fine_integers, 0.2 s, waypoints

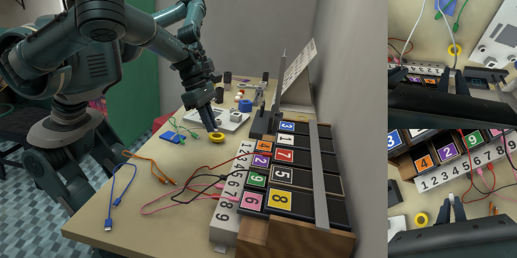R 479 -44 138, 42 -9 -90, -20 -98 0, 11. L 427 120 169, 38 -6 -92, 16 99 0, 15. Base. Camera 661 -769 503, -28 85 -45, 95 31 1
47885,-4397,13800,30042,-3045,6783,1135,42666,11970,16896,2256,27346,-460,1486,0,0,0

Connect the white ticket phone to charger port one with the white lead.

50754,-4555,16000,30378,-1479,6861,34,43865,9194,15987,1528,27196,-330,0,-13,-16,-1
